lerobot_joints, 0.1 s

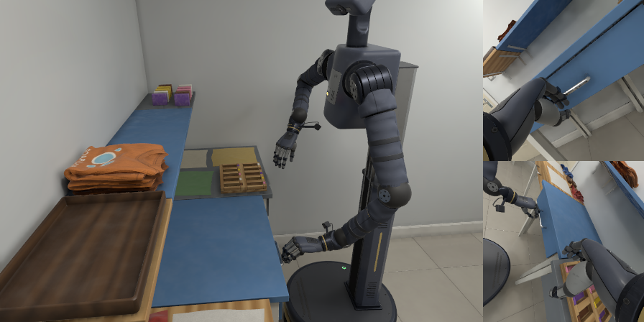R joints 17 69 -77 139 5 -40 33, 259 -146 929, 9 1 -100, 56 83 6, 80, tips 15 -1 125, 21 94 126, 4 94 125, -13 95 122, -27 92 108. L joints -14 26 -56 64 -103 -62 146, 300 220 696, 63 4 -78, -77 -5 -63, 7, tips 15 -36 125, 21 -58 125, 4 -58 125, -13 -59 121, -28 -61 109. Torso joints 845. Base. Camera 468 1232 1556, 0 -91 -41, -100 1 -2
{"right_j1.pos": 17.5, "right_j2.pos": 68.9, "right_j3.pos": -77.3, "right_j4.pos": 139.4, "right_j5.pos": 5.2, "right_j6.pos": -40.0, "right_j7.pos": 33.0, "right_grip.pos": 83, "right_thumb_x.pos": 14.8, "right_thumb_y.pos": -1.2, "right_thumb_z.pos": 124.6, "right_index_x.pos": 21.3, "right_index_y.pos": 93.6, "right_index_z.pos": 125.8, "right_middle_x.pos": 3.8, "right_middle_y.pos": 94.0, "right_middle_z.pos": 125.3, "right_ring_x.pos": -13.0, "right_ring_y.pos": 94.5, "right_ring_z.pos": 121.7, "right_little_x.pos": -26.8, "right_little_y.pos": 92.4, "right_little_z.pos": 107.9, "left_j1.pos": -13.8, "left_j2.pos": 26.2, "left_j3.pos": -56.4, "left_j4.pos": 64.0, "left_j5.pos": -102.7, "left_j6.pos": -62.2, "left_j7.pos": 145.6, "left_grip.pos": 7, "left_thumb_x.pos": 14.6, "left_thumb_y.pos": -35.6, "left_thumb_z.pos": 124.6, "left_index_x.pos": 21.1, "left_index_y.pos": -57.9, "left_index_z.pos": 125.5, "left_middle_x.pos": 4.1, "left_middle_y.pos": -57.5, "left_middle_z.pos": 125.1, "left_ring_x.pos": -12.8, "left_ring_y.pos": -59.0, "left_ring_z.pos": 121.5, "left_little_x.pos": -27.7, "left_little_y.pos": -60.8, "left_little_z.pos": 109.5, "t1.pos": 845.1, "forward.pos": 0.0, "left.pos": 0.0, "turn_left.pos": 0.0}

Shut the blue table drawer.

{"right_j1.pos": 17.7, "right_j2.pos": 68.8, "right_j3.pos": -77.3, "right_j4.pos": 139.3, "right_j5.pos": 5.6, "right_j6.pos": -40.0, "right_j7.pos": 32.8, "right_grip.pos": 83, "right_thumb_x.pos": 14.8, "right_thumb_y.pos": -1.1, "right_thumb_z.pos": 124.6, "right_index_x.pos": 21.2, "right_index_y.pos": 93.8, "right_index_z.pos": 125.8, "right_middle_x.pos": 3.9, "right_middle_y.pos": 93.9, "right_middle_z.pos": 125.3, "right_ring_x.pos": -12.9, "right_ring_y.pos": 94.7, "right_ring_z.pos": 121.7, "right_little_x.pos": -27.7, "right_little_y.pos": 95.8, "right_little_z.pos": 106.3, "left_j1.pos": -13.2, "left_j2.pos": 26.1, "left_j3.pos": -56.3, "left_j4.pos": 63.9, "left_j5.pos": -102.3, "left_j6.pos": -61.4, "left_j7.pos": 145.6, "left_grip.pos": 9, "left_thumb_x.pos": 14.5, "left_thumb_y.pos": -35.7, "left_thumb_z.pos": 124.6, "left_index_x.pos": 21.0, "left_index_y.pos": -58.1, "left_index_z.pos": 125.5, "left_middle_x.pos": 4.1, "left_middle_y.pos": -62.0, "left_middle_z.pos": 126.4, "left_ring_x.pos": -12.8, "left_ring_y.pos": -58.4, "left_ring_z.pos": 121.5, "left_little_x.pos": -27.6, "left_little_y.pos": -60.8, "left_little_z.pos": 109.5, "t1.pos": 845.0, "forward.pos": 0.0, "left.pos": 0.1, "turn_left.pos": 0.0}
